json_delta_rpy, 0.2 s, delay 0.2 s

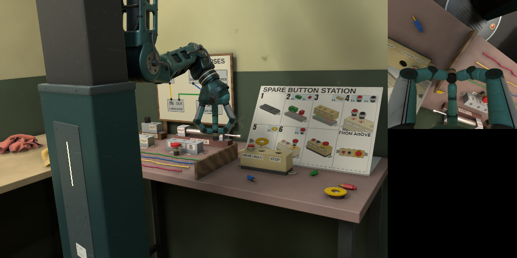R 283 -14 114, -1 1 -100, -19 98 1, 20, tips 0 -19 136, 15 9 136, -16 9 136. Base. Camera -522 -747 366, 68 70 -21, 71 -71 -6

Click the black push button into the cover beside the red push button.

{"arm": {"position": {"x": 27.5, "y": -33.6, "z": -5.4}, "rotation": {"roll": 0.0, "pitch": 0.1, "yaw": -2.3}, "grip": 0.03, "thumb": {"thumb_x": 0.0, "thumb_y": 1.0, "thumb_z": -0.9}, "index": {"index_x": -1.0, "index_y": -1.0, "index_z": -0.9}, "middle": {"middle_x": 1.0, "middle_y": -1.0, "middle_z": -1.0}}}
